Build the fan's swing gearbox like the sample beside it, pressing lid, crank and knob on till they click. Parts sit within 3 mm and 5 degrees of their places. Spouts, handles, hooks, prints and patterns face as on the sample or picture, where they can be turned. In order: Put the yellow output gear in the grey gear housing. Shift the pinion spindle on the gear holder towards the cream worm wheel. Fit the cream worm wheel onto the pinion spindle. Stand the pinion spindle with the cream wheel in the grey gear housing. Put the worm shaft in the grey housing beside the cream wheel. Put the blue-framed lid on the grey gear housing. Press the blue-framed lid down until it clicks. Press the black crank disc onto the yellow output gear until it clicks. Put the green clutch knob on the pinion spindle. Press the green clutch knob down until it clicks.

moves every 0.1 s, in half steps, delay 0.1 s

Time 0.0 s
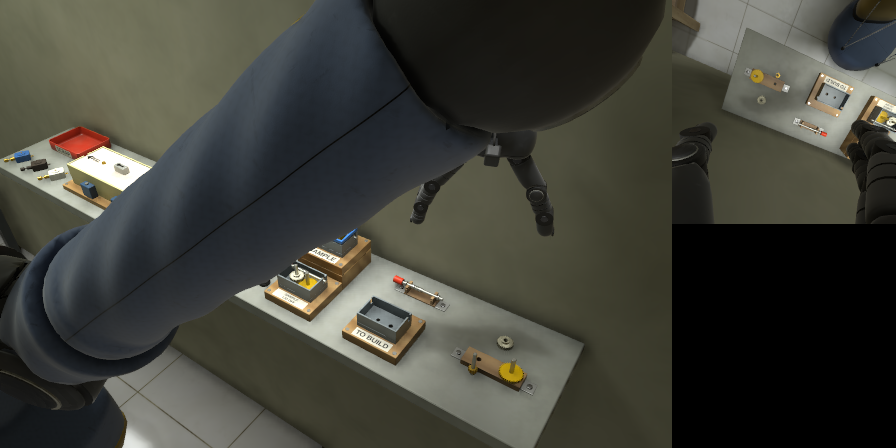C537 R549624419500600500404500527152t500408677i515590678m485590678e519516314

R497496498
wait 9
B501503498
B502511493
B504522487
B506533480
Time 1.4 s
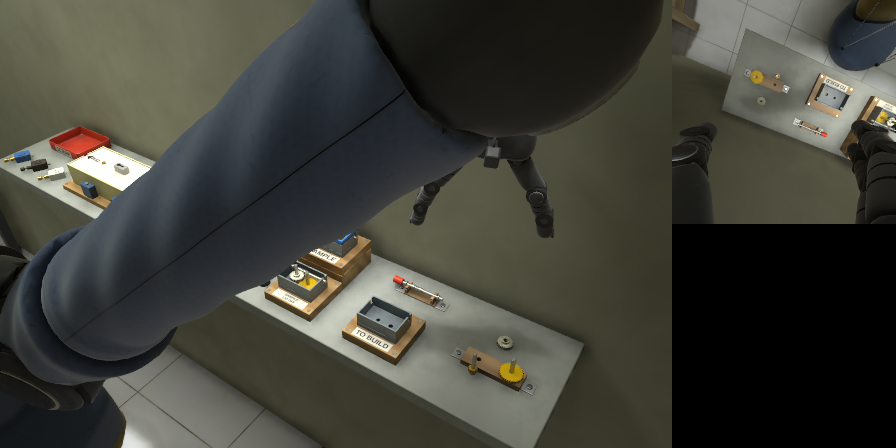C537 R549625418499600500404499528152t500408677i515590678m485590678e517516313

B508543474
B510550469
B511557465
R500500500 B512561463
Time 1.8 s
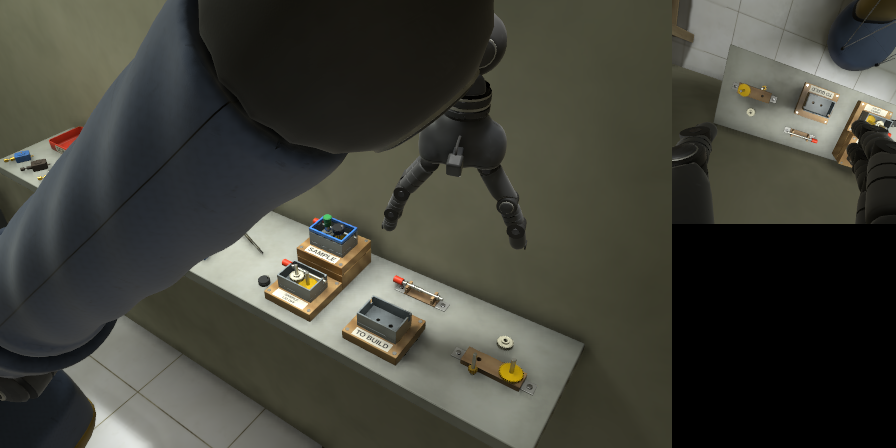C537 R536624412500600500406500535152t500408677i515590678m485590678e498516310

B513564461
B513565460
B513564461
B512560464
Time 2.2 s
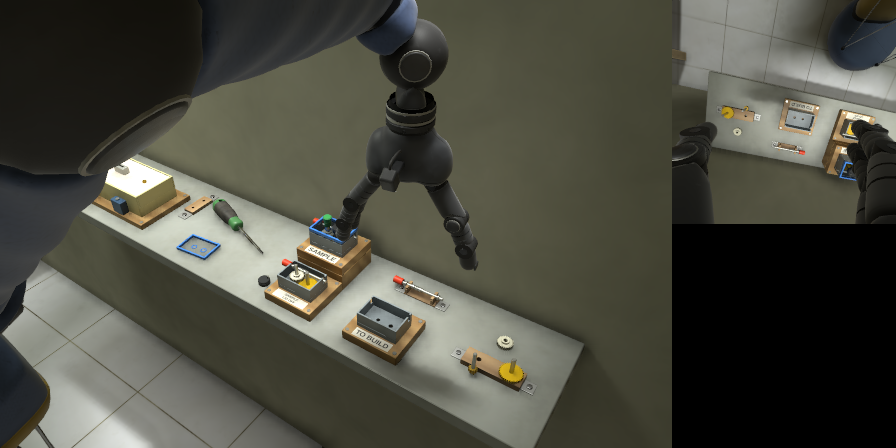C537 R518624405499600500411500546152t500408677i515590678m485590678e468517308

B511554467
B509547471
B507539476
B505528483
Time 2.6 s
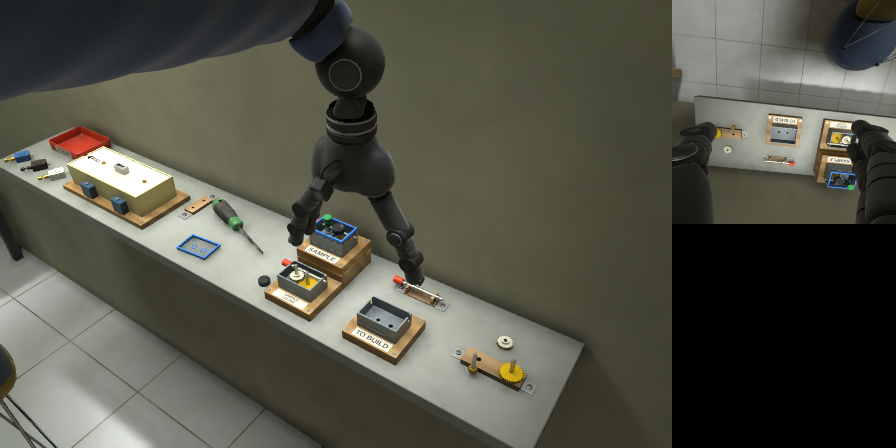C537 R501624400500600500416500554152t500408677i515590678m485590678e442517308

B504517489
hold
hold
hold
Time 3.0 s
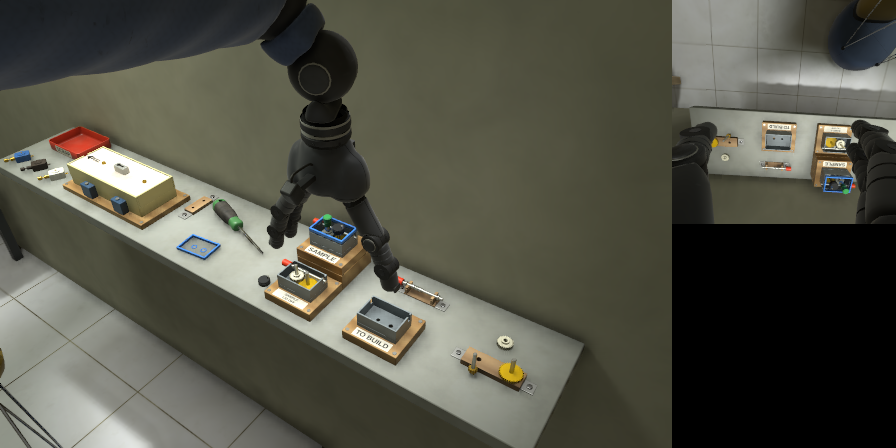C537 R495624399500600500418500557152t500408677i515590678m485590678e432517309

hold
hold
hold
hold
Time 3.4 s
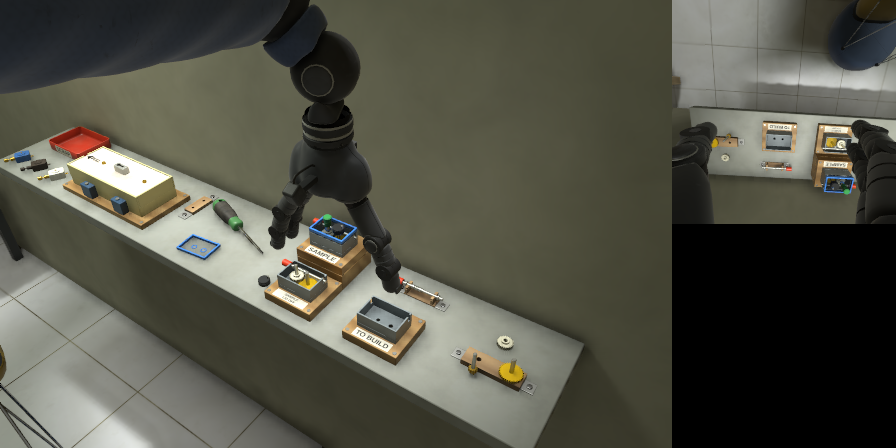C537 R496624399500600500418500557152t500408677i515590678m485590678e432516309

hold
R511506499t500505500i500495500m500495500
R525516498500502500500t500512500i500488500m500488500
R544530499500506500500t500511500i500489500m500489500
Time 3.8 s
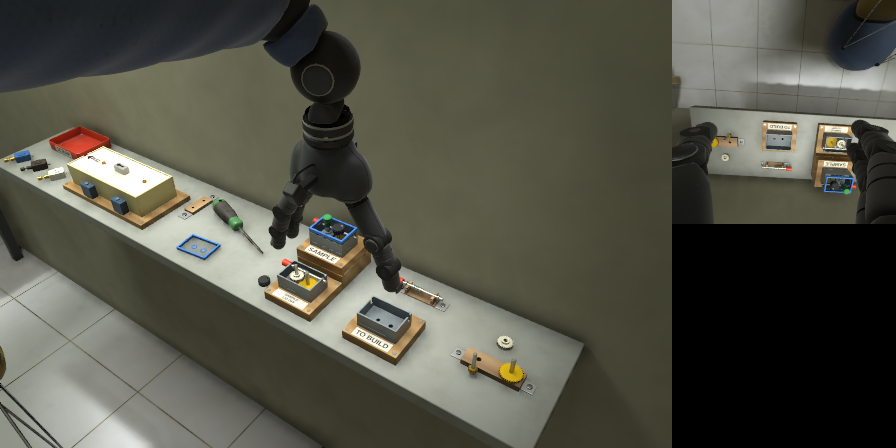C537 R497625399500600500418500557152t500409677i515589678m485589678e433517310

R560540500500508500500t500510499i500490499m500490499
R570546500501508498500t500507499i500490499m500490499
R571548498501510498500t500506500i500489500m500489500
R571548496501512498500t500506500i500488500m500488500
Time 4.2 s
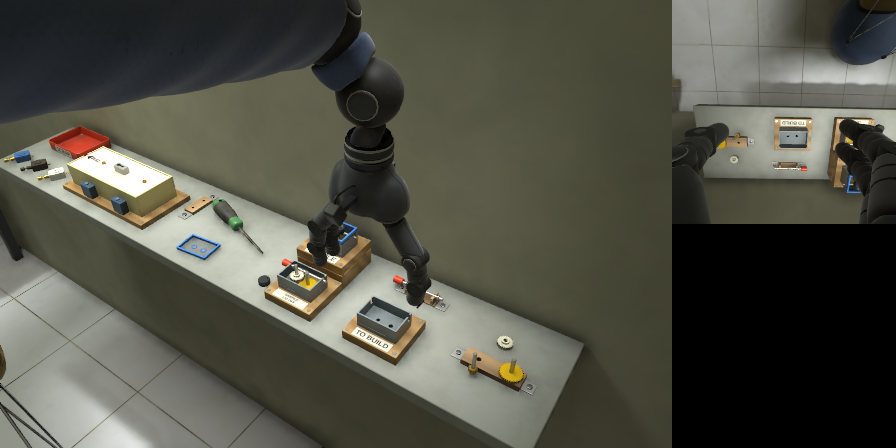C537 R510634399499600500421499561127t500424677i515573678m485573678e442521314

R573548499501512498500t500507500i500488500m500488500
R573548499499512496500t500508500i500488500m500488500
R573548499499512496500t500508500i500488500m500488500
R573548499501512498500t500508500i500488500m500488500
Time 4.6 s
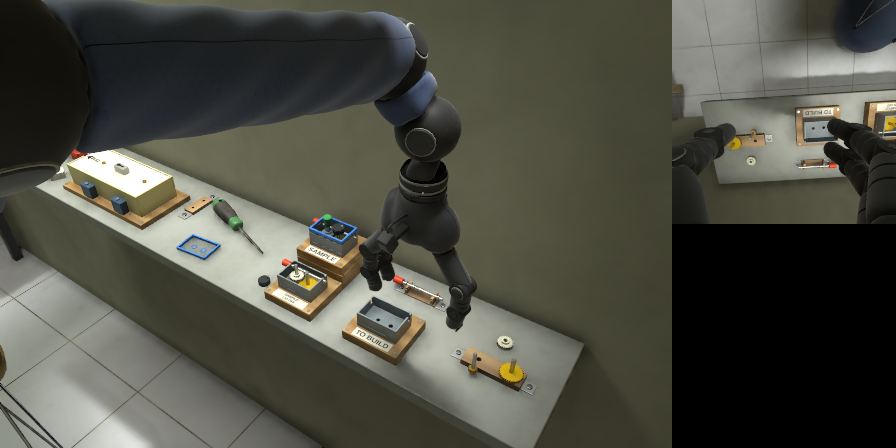C537 R526645398499600500427499568104t500432677i515559678m485559678e452528321

R573548499501512498500t500509500i500488495m500488495
R575550499501512496500t500509500i500488490m500488490
R575548499501512496500t500510500i500487483m500487483
R573548499501512496500t500509500i500488487m500488487
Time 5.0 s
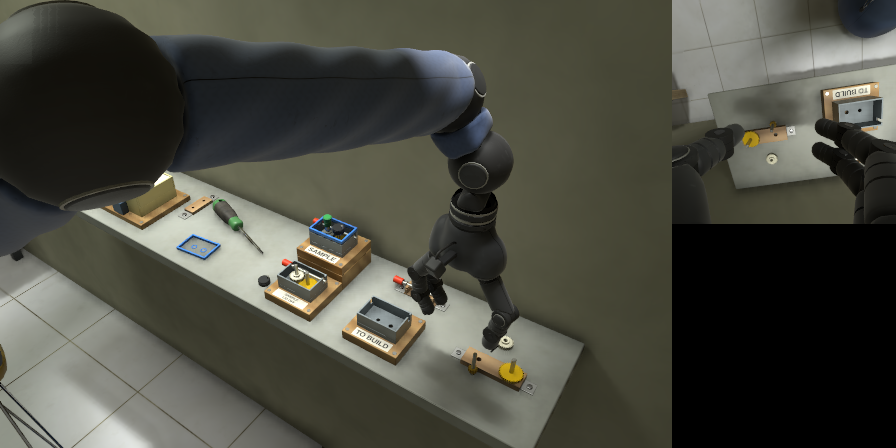C537 R543657398499600500433499574078t500442677i515543673m485543673e462536329

R572546501501510496500t500511493i500489493m500489493
R570546500501508498500t500512488i500490498m500490498
R562542500501508498500t500512484i500488499m500488499
R539536500t500512488i500494499m500494499
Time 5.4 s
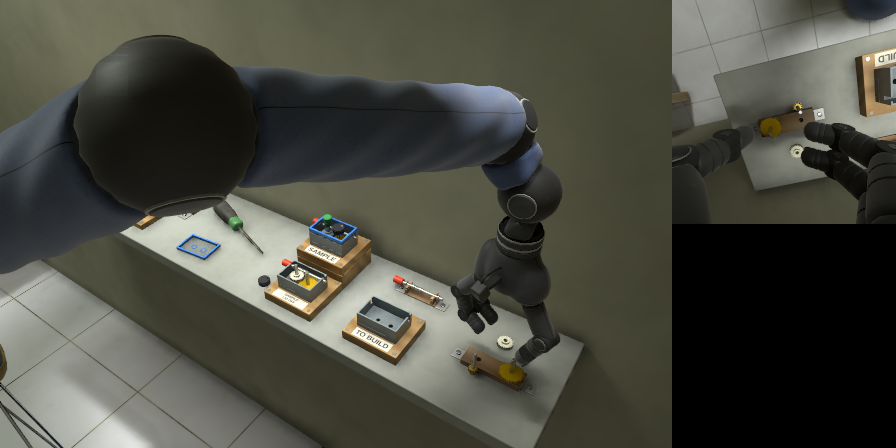C537 R559668398499600500439499579049t500457671i515528661m485528661e471544339

R516528500501502496500t500509494i500495500m500495500
R502512501t500507498i500496500m500496500
Rt500506500i500497500m500497500
Rt500505500
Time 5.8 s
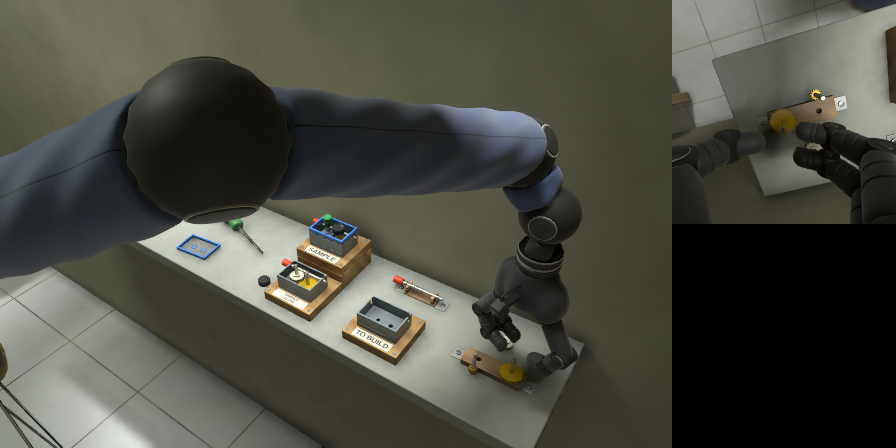C537 R565675398499600500441500581028t500469659i515520660m485520660e475549342

R498496499t500507500
Rt500506500
Rt500505500
R496494499t500502498i500497499m500497499
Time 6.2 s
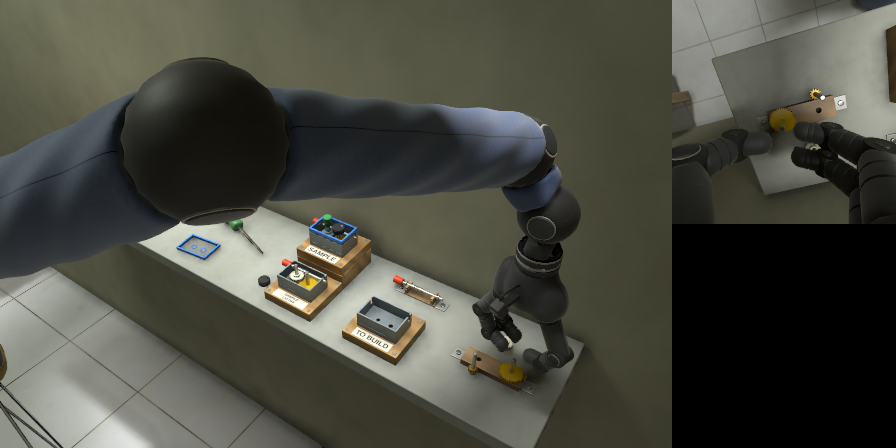C537 R565675398500600500441500581019t500477659i515519660m485519660e475549342

R494492498t500500499i500499500m500499500
Rt500503498i500497499m500497499
Rt500501501i500501501m500501501
hold
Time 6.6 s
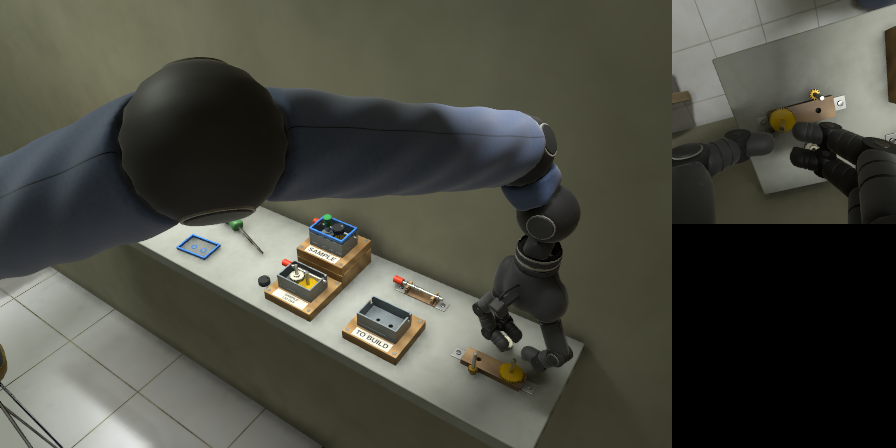C537 R565674398500600500441500581016t500479658i515517660m485517660e474548342

hold
R498506499i500501500m500501500
R501516498
R501522498499500502500
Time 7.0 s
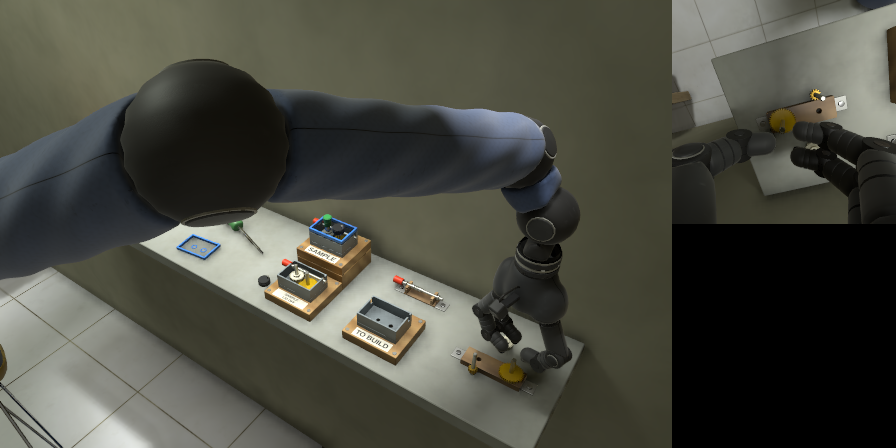C537 R565676398500600500441500581016t500480659i515518660m485518660e475549342

R500522500t500504500i500495500m500495500
R498520501t500505500
R496514501t500505500i500495500m500495500
R494506498t500504500i500495500m500495500
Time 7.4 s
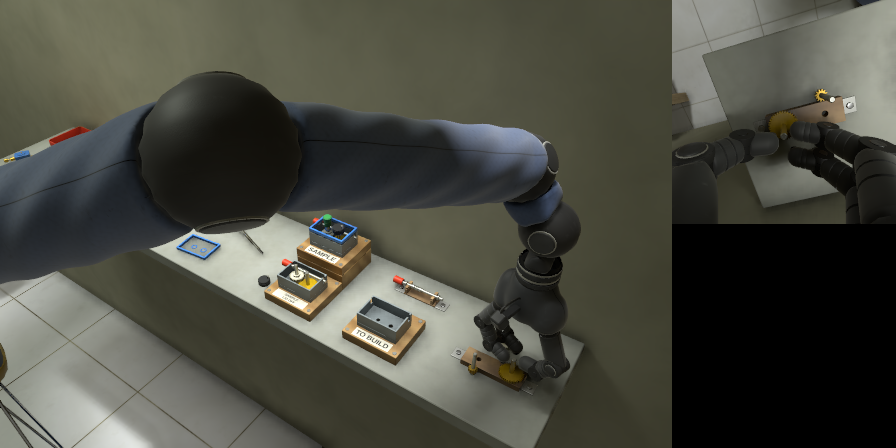C537 R566681398499600500441499581008t500484659i515515660m485515660e476552343

Rt500503500i500495500m500495500
Rt500504500i500495500m500495500
Rt500504500i500495500m500495500
Rt500500499i500499499m500499499
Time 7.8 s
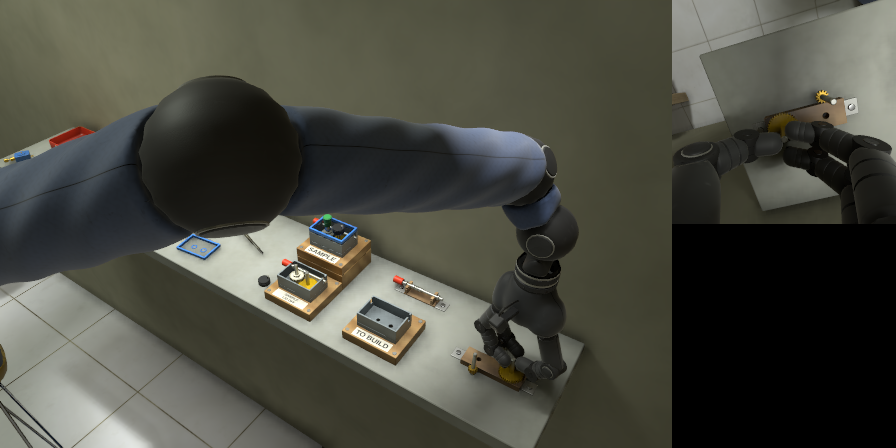C537 R565682398499600500441500581000t500487659i515510661m485509660e477552343

Rt500502497i500497497m500499498
Rt500504496i500495496m500498497
Rt500503498i500496498m500498499
R498492499t500502500i500497499m500500501
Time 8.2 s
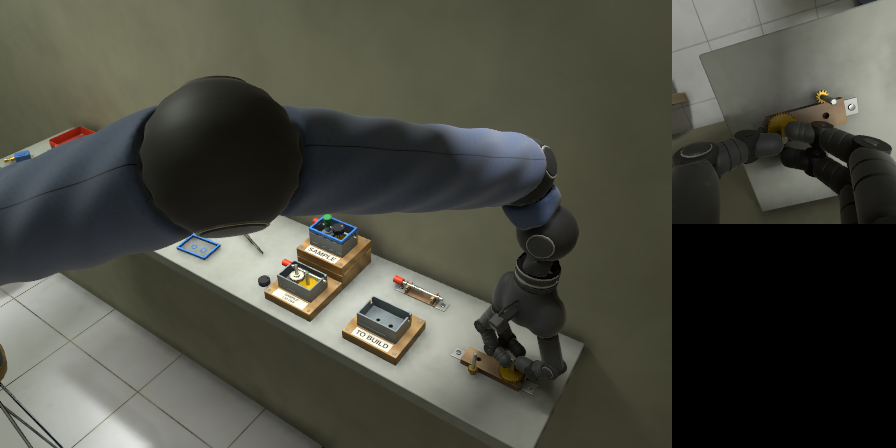C537 R565682398499600500441499581000t500488658i515510660m485507658e477552343

R498482499
R494470500
R484456504500496500500t500502499i500496498
R474446512500492500500
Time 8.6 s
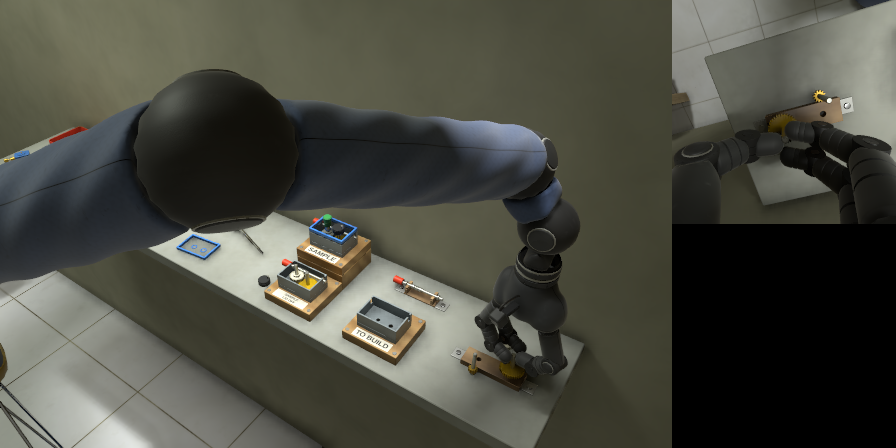C537 R565679398499600500441499581000t500488659i515510661m485507659e476551343

R453440522500482500500
R434438530500474500500
R422442535500468500500i500496498m500499500e470452496
R415450539500464500500t500503498m500498499
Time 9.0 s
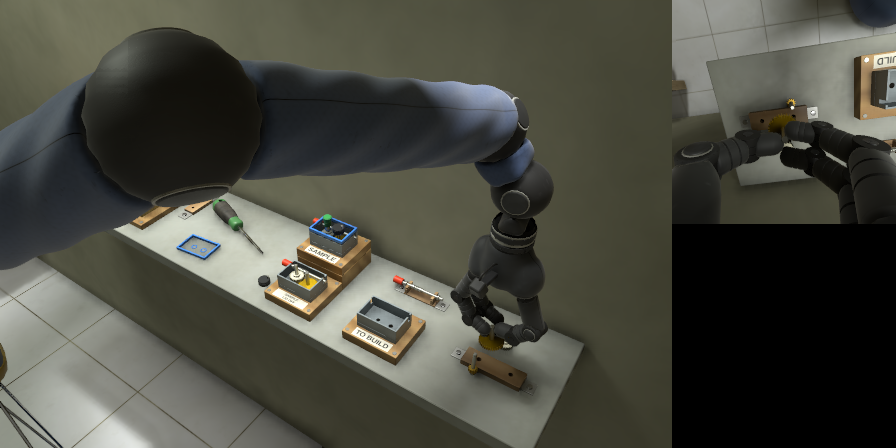C537 R554666403500600500429500571000t500488659i515510660m485507659e470542340

R410466542500462500500t500504498i500495497
R408484542499462502500i500494497m500498499
R408502542499462502500t500504498
R410514542500464500500t500504498i500493497m500498499
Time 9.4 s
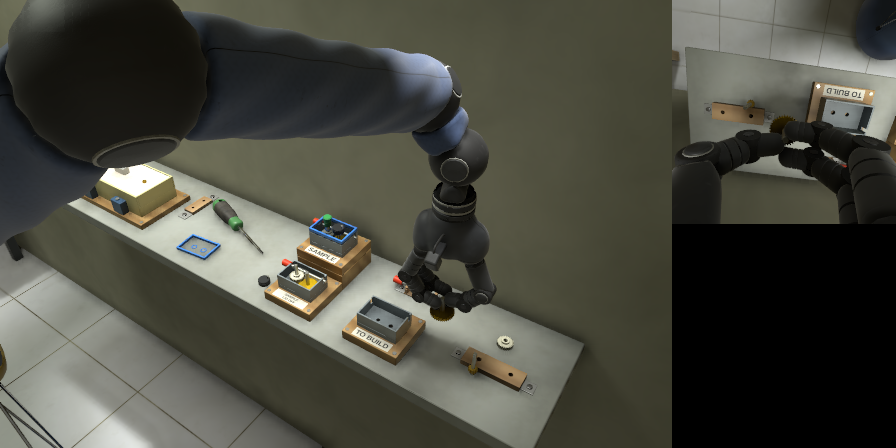C537 R535661412500600500412500548000t500489658i515509660m485505658e463533337

R415526539499470502500
R427532534501476502500t500505497
R453532522502484501500
R475528510502492501500
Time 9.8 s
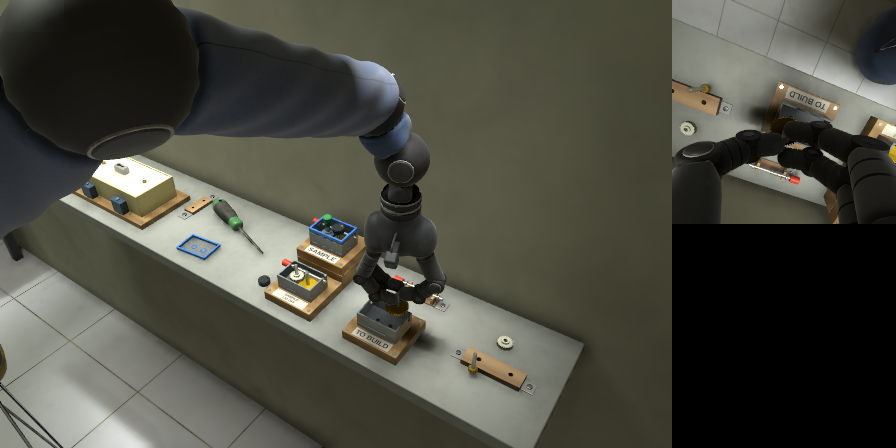C537 R519667420501600500404501528000t500489658i515509660m485504658e462531337

R489516501t500504498
Rt500502500i500495498m500501501
Ri500496498
Rt500502499
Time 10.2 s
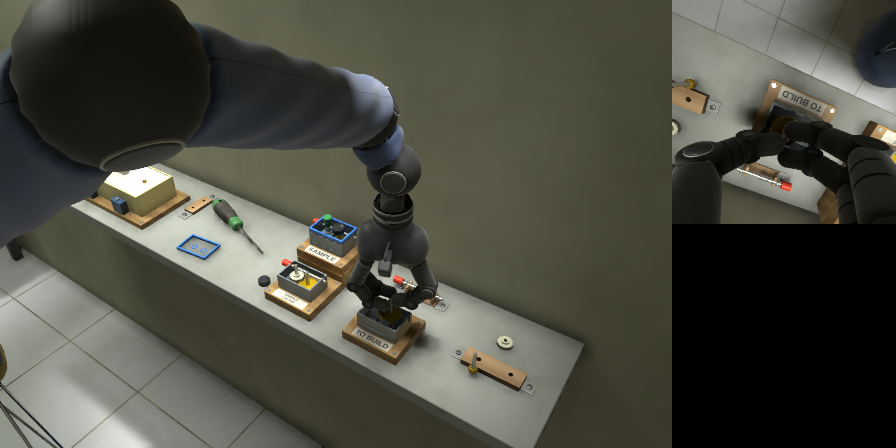C537 R517671421500600500404500526000t500489659i515509661m485504659e463533337

R498496501498498499500
R498498501492488500500
R498498501486478498500
R497498503484472498500
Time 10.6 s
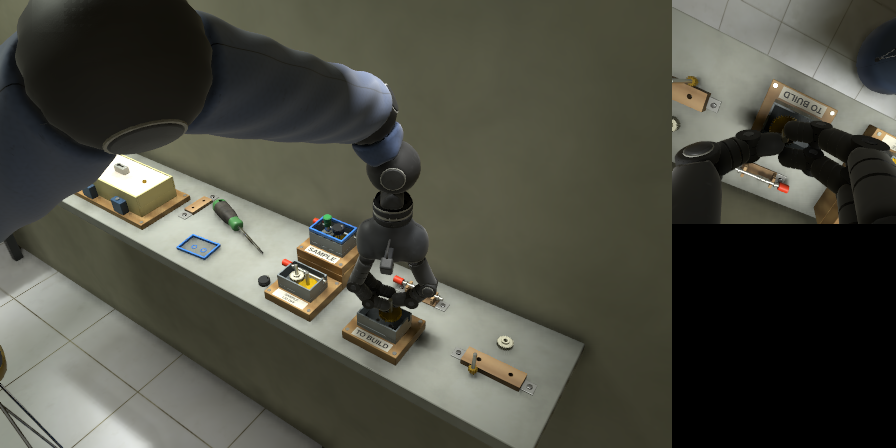C537 R517671421500600496402501521000t500489659i515509661m485505659e464532340

R498498501484474498500
R498502499490484497500
R497506497
R497506497
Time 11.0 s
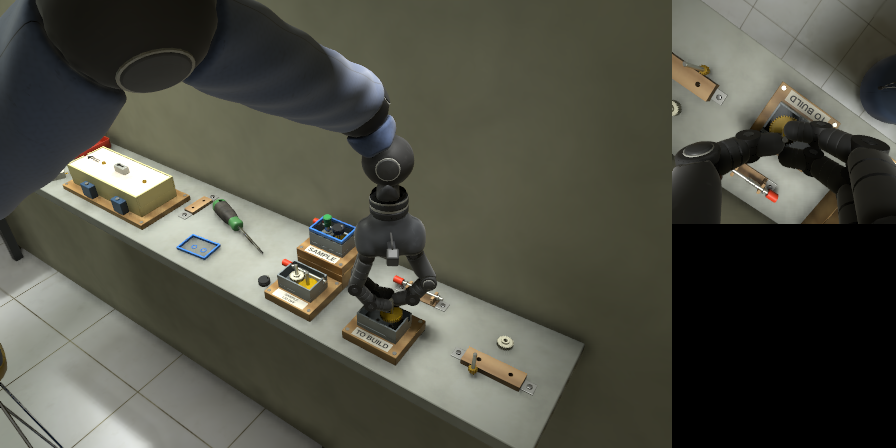C537 R518672421503599487400504505000t500489659i515509661m485505659e463527352

R496506499
R498506501
R498506501
R496506499
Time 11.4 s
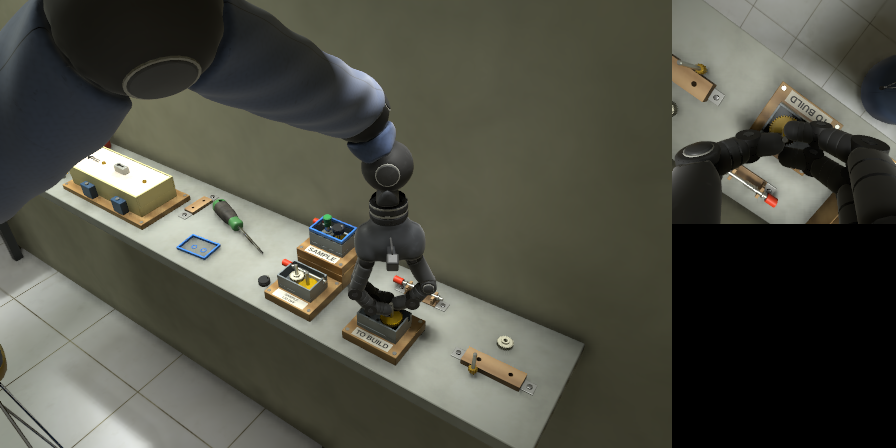C537 R518674421503599488400504505000t500489659i515509661m485505659e464528352

R496508499
R498508499
R498506499
R498506499
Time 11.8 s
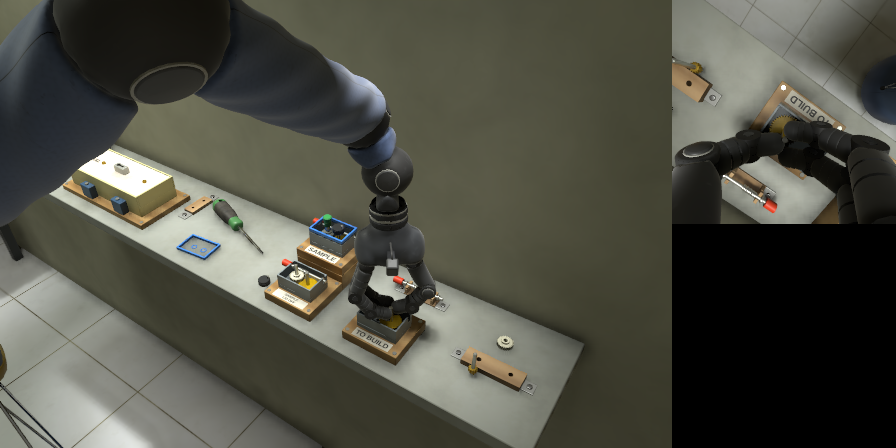C537 R518676421503599487400504505000t500489659i515509661m485505659e465529353

R496506499
hold
hold
hold
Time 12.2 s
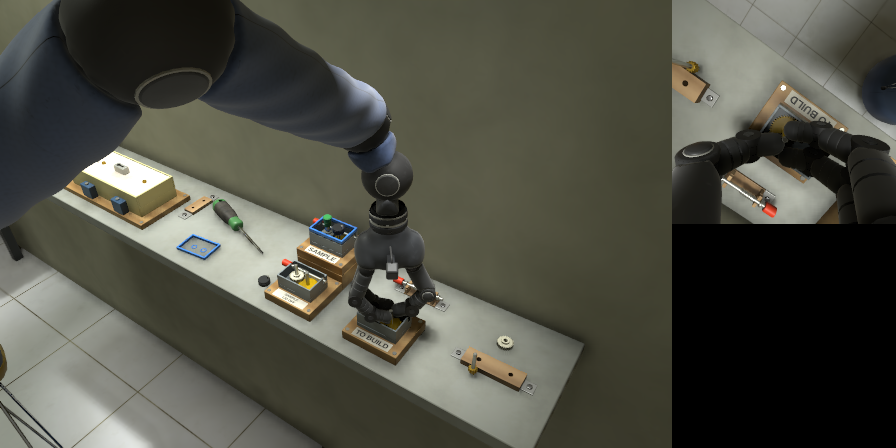C537 R518678421503599488400504505000t500489659i515509661m485505659e466530353

Rt500501500i500498499
Rt500500499i500499500
R498498499t500498500i500502500m500502500
Rt500497500i500503500m500503500
Rt500496500i500504500m500505500
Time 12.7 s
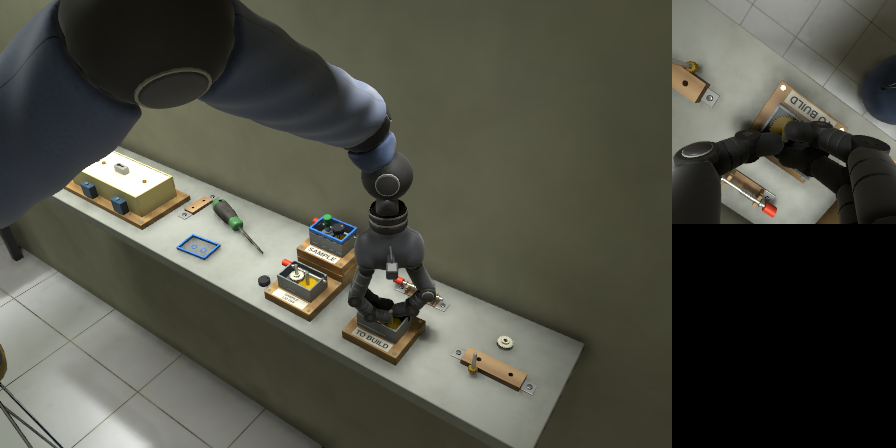C537 R518678421503599488400504505000t500488659i515510661m485505659e466530353

Rt500492500i500508500m500511501
Rt500494500m500510501
Ri500506500m500508501
Ri500505500
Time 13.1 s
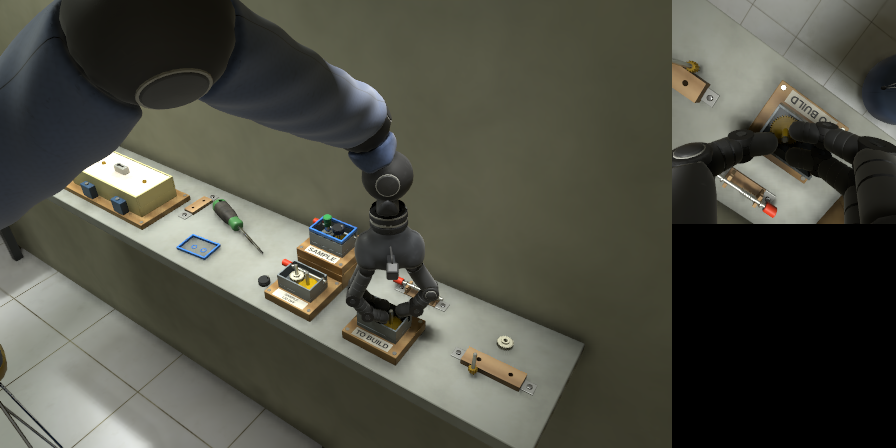C537 R518678421503599488400504505012t500481659i515515660m485515660e466530353

Ri500505500
Rm500502500
Ri500503501m500501500
R498490499
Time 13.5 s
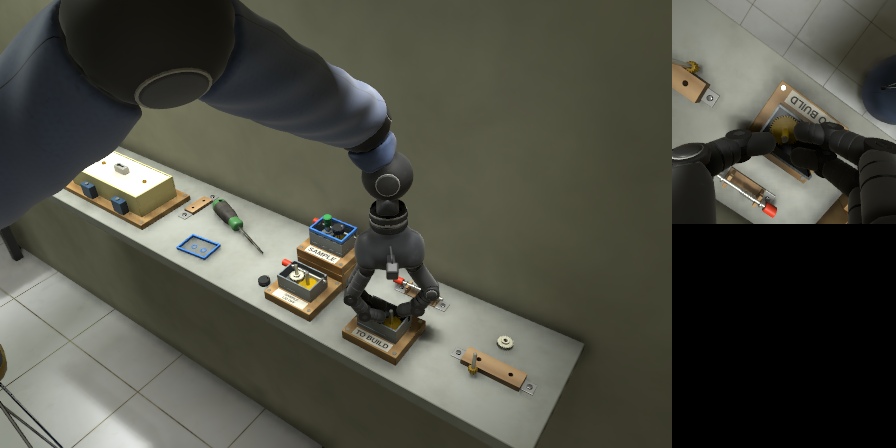C537 R518678421503599488400504505017t500479659i515519659m485518660e466530353

R498478499
R506466493i500499500
R523456483502502501500i500498500
R546460469506502502500e494498478
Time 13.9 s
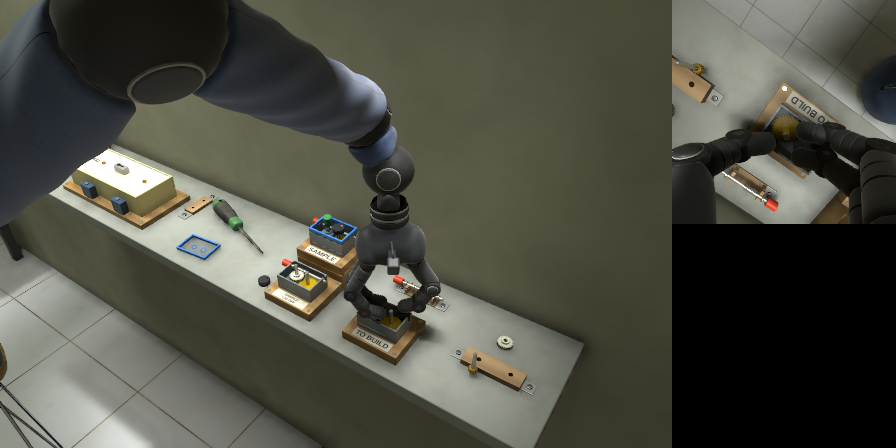C537 R518674420503599488400504506018t500479659i515521660m485519660e464528352

R566468455508504502500
R578480446510504503500i500499500
R583492446510504501500
R578504448508504500500
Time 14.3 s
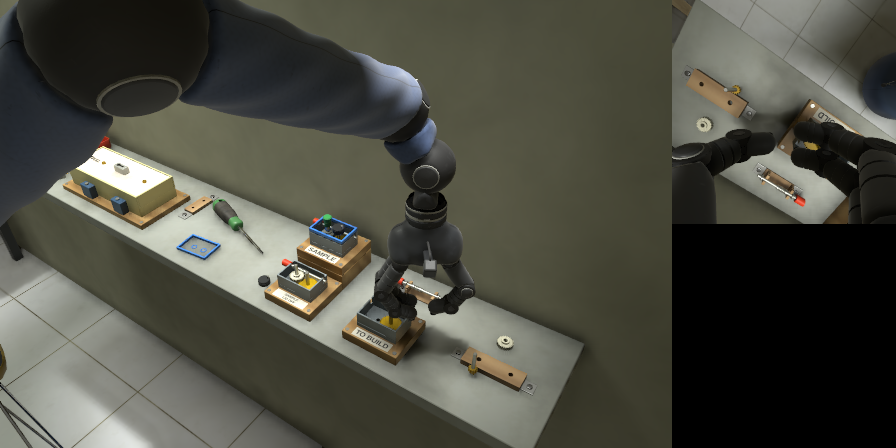C537 R532668412501600493400501508017t500479659i515519660m485519660e463529345

R571514453508504500500
R553520465504504499500
R526526480502502499500
R506520493
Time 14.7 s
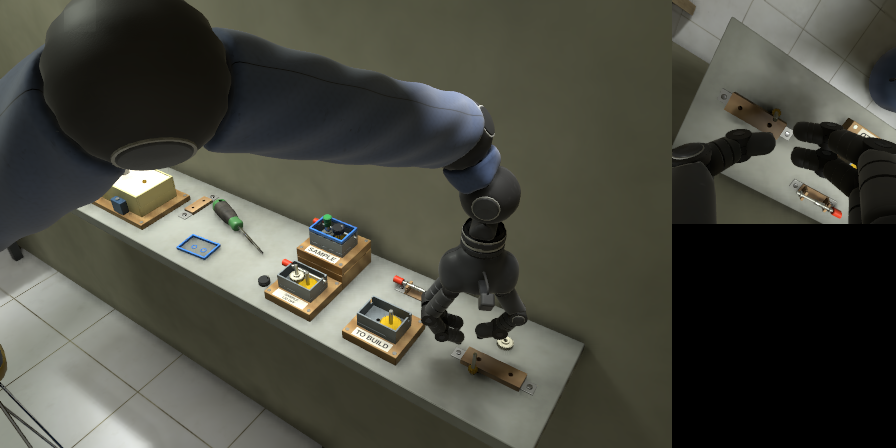C537 R548671402499600499401499511017t500479659i515519660m485519660e466536340

hold
hold
hold
R498498499
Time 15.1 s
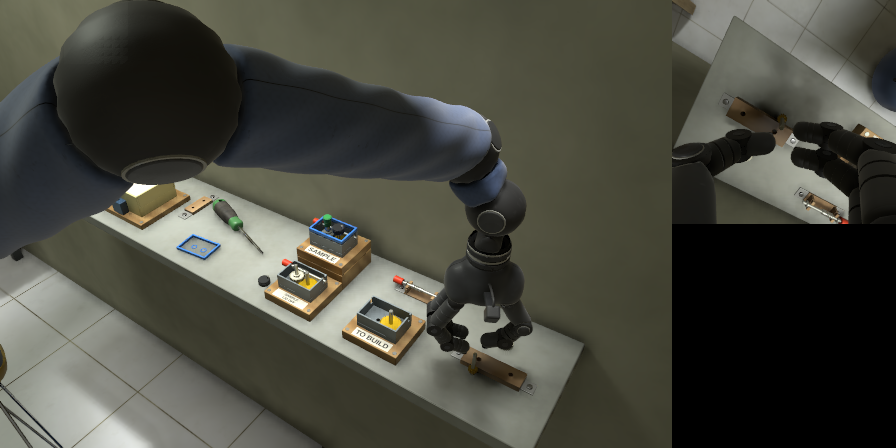C537 R549674401500600500401500511017t500479659i515519660m485519660e467538340

hold
hold
R498496501
hold
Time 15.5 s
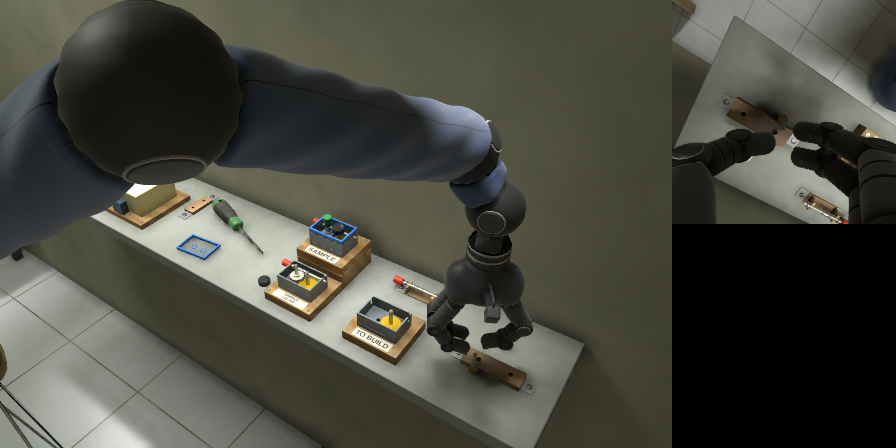C537 R549675401500600500401500511017t500479659i515519660m485519660e468538340

hold
hold
R499506498
R501516498
R501520498
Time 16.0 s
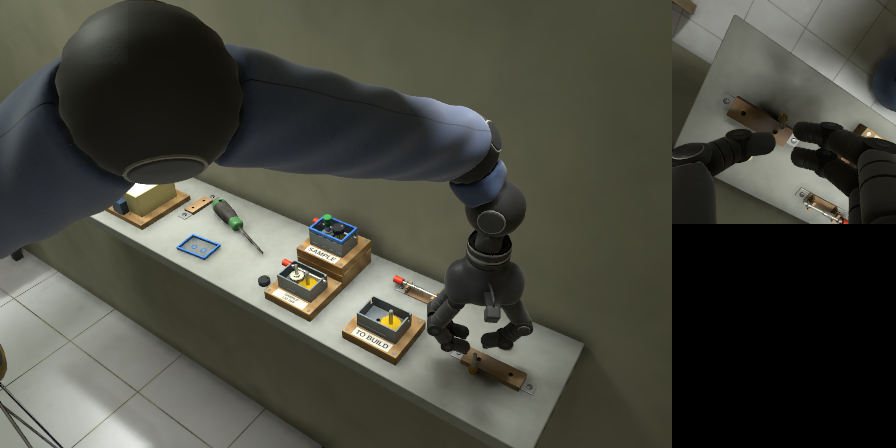C537 R549675401500600500401500511017t500479659i515519660m485519660e468538340

R498520499
R498516501500500500500
R496512501
hold
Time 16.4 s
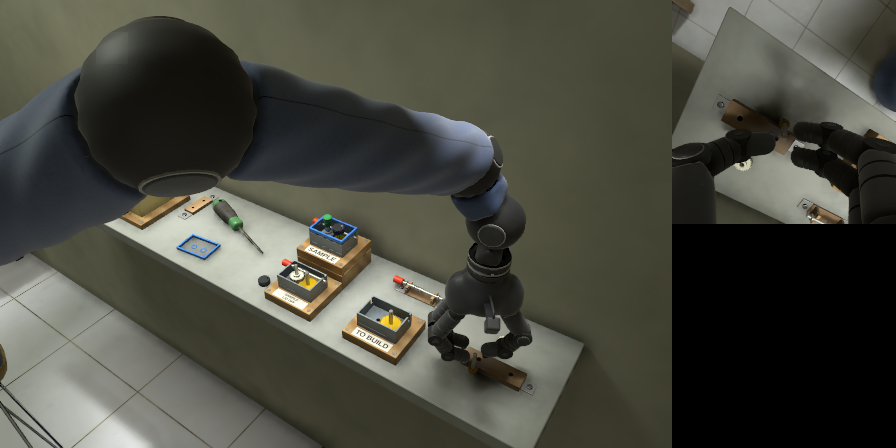C537 R550680401500600500401500511017t500479659i515519660m485519660e470541341

hold
R498496499
Rt500505500i500495500m500495500
hold
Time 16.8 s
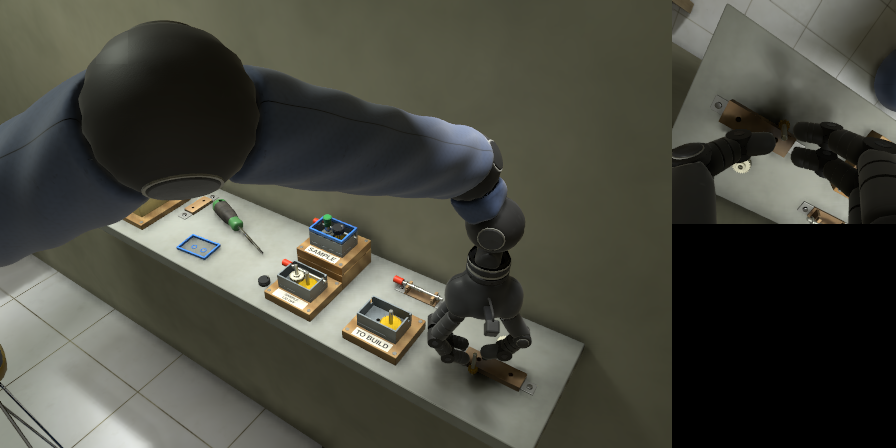C537 R550681401500600500401500511016t500480659i515519660m485518660e470541340

Rt500505500i500495500m500495500
Rt500504500i500495500m500495500
Rt500503500i500495500m500495500
Rt500504500i500495500m500495500
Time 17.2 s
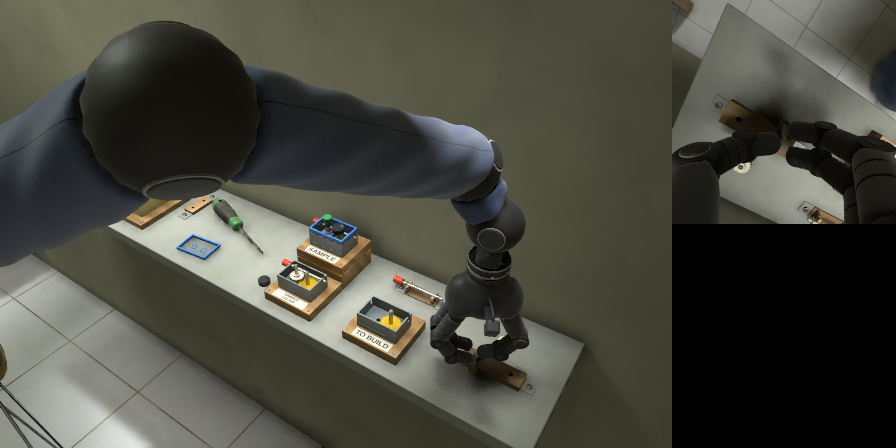C537 R550681401500600500401500511004t500486659i515512660m485512660e470542341

Rt500504500i500495500m500495500
Rt500500499i500499500m500499500
Rt500501498i500498498m500499499
Rt500503497i500496497m500499498
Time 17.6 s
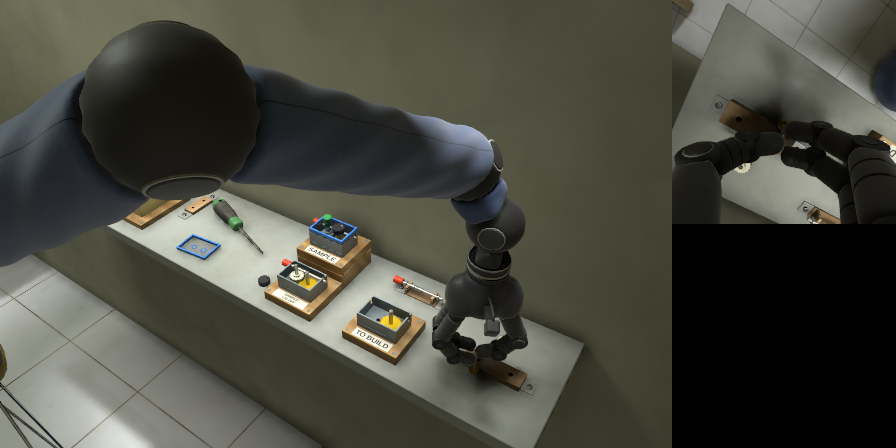C537 R550681401500600500401500511000t500488659i515509661m485508660e470542341

Rt500505497i500495497m500497498
hold
Rt500506497i500494497m500497499
hold
hold
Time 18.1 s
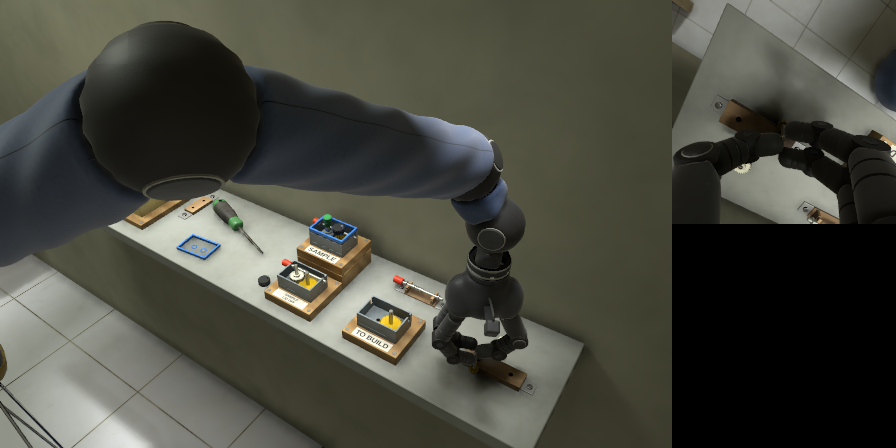C537 R550681401500600500401500511000t500488658i515510660m485505658e470542341

Ri500493497
hold
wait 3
R496494499
hold
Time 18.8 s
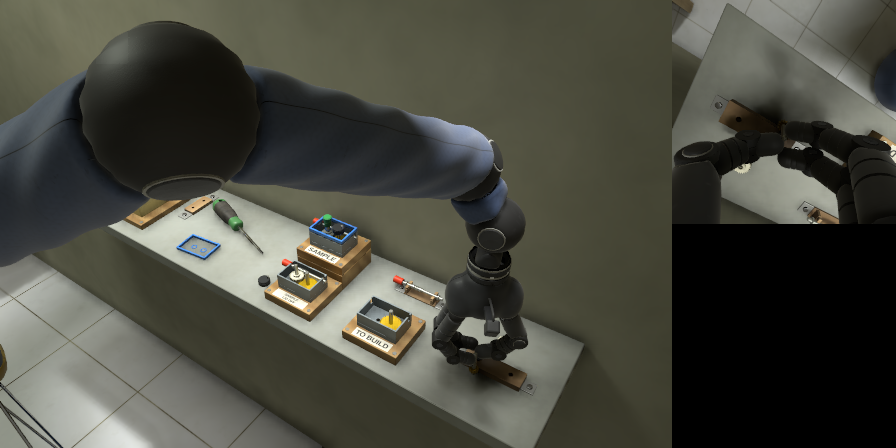C537 R550681401500600500401500511000t500488658i515510661m485504658e470542341

hold
hold
R496484501
R499472504
R507464514500498500500
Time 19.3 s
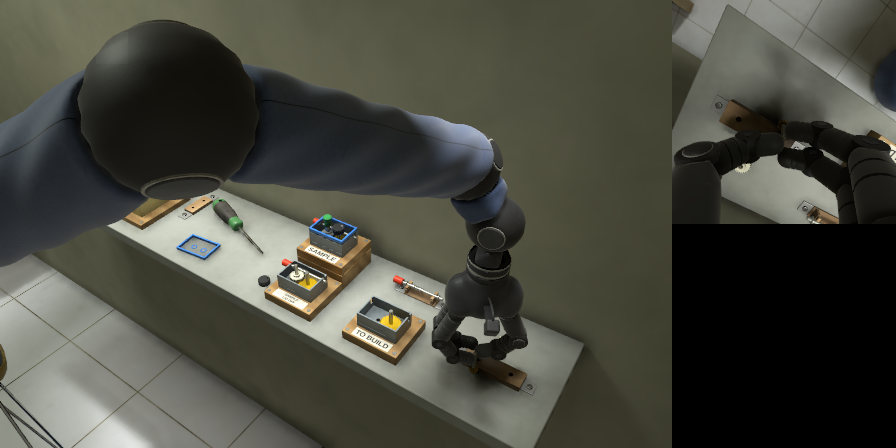C537 R550680401500600500401500511000t500488658i515510661m485504658e470541340

R514466526500496500500i500492496m500499500
R514482526
R508502517501498498500
hold
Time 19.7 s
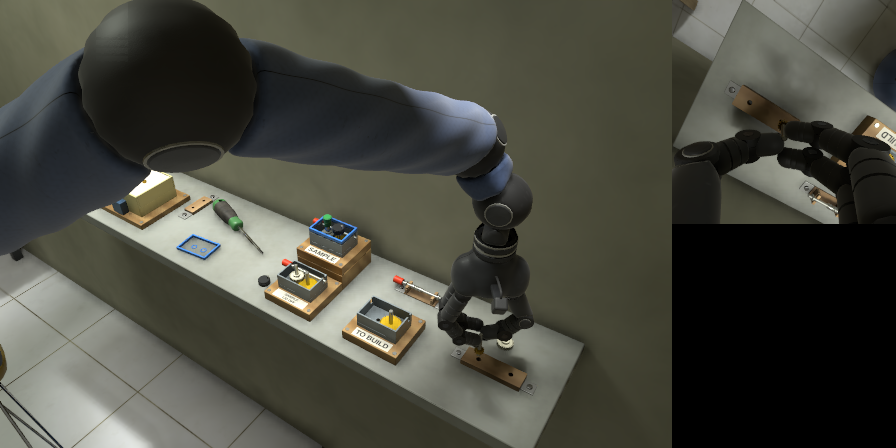C537 R552675406499600500400500510000t500488659i515510661m485504658e470539345

R498500499
R496496499
hold
hold
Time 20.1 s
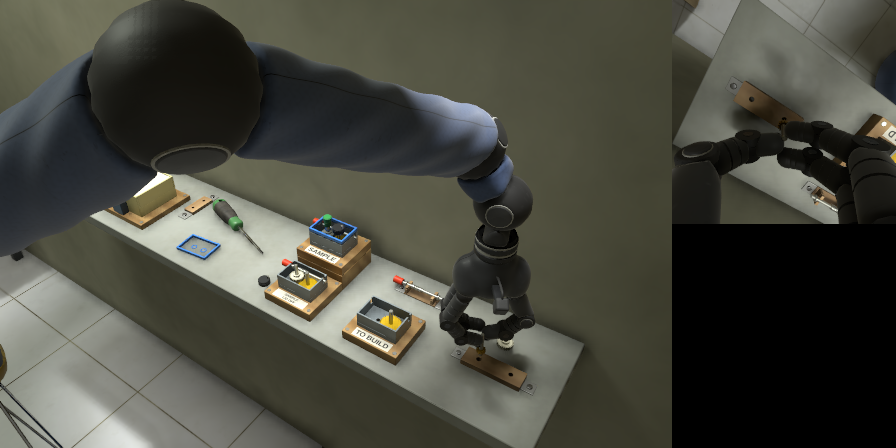C537 R553676406500600500400500509000t500488659i515510661m485504658e470539346

R496500501499500504500
R496506501498500506500
R498508499499500504500
R496506499499500502500
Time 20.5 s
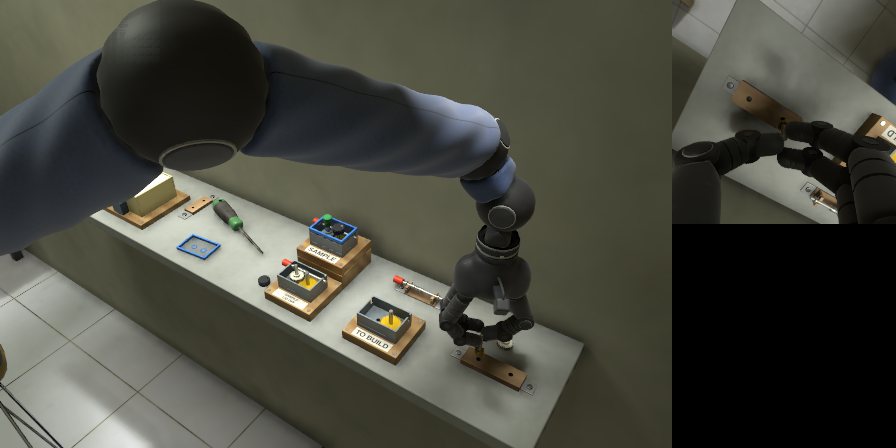C537 R553677407498600499400498509000t500488659i515510661m485504658e471540348

R496506499
R496506499
R496506499
R498506499
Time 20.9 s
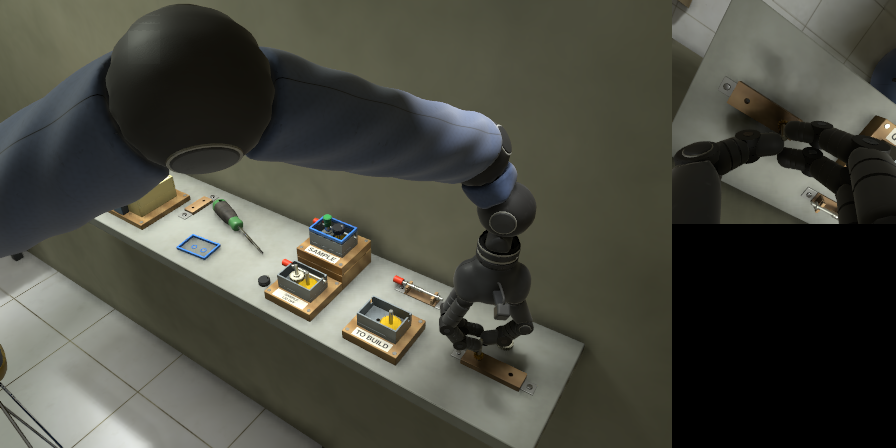C537 R553679406497600499400497509000t500488659i515510661m485504658e472541348

hold
hold
R496496501
hold
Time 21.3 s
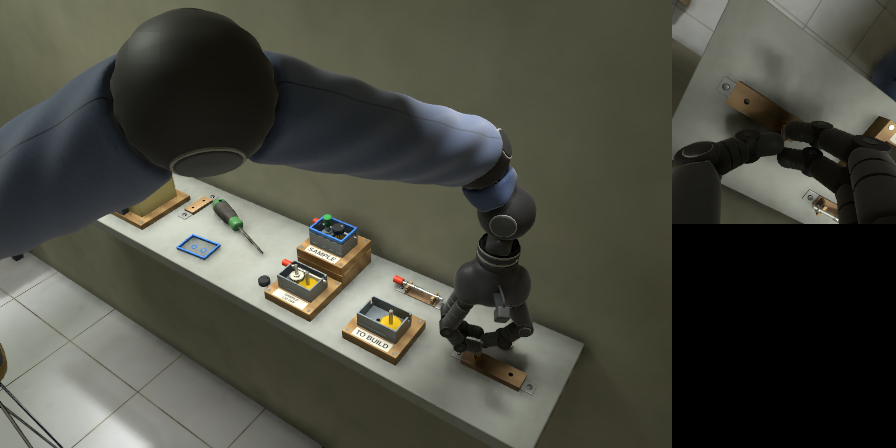C537 R553681406497600499400497509000t500488659i515510661m485504658e472542348

Rt500504498i500494496
Rt500501500i500498499
Rt500499500i500501500m500501500
Rt500498500i500502500m500502500
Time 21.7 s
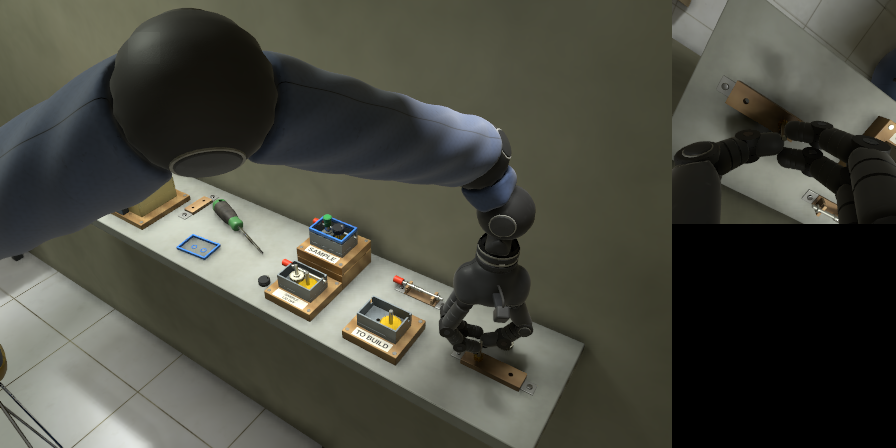C537 R553681407497600499400497509000t500488659i515510661m485504658e472542348

Rt500496500i500504500m500504500
Rt500495500i500505500m500505500
Rt500494500i500507500m500511501
Rm500511502
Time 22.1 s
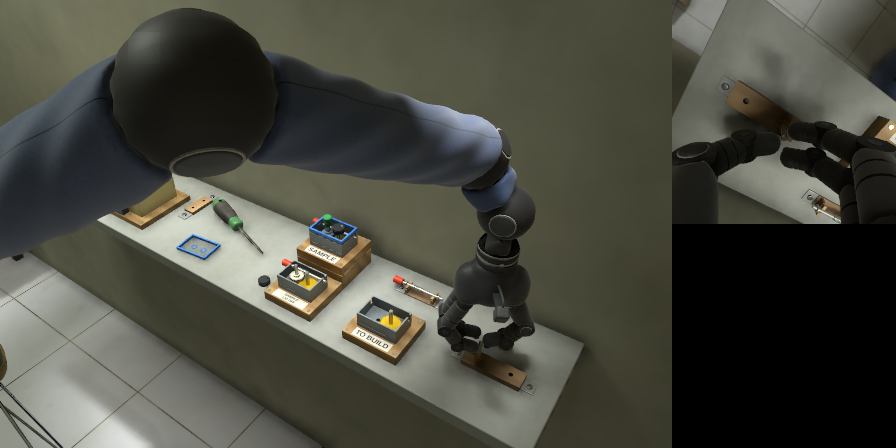C537 R553681407497600499400497509005t500484659i515514661m485508658e472542348

hold
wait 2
Ri500500499
R496494499
R496484499
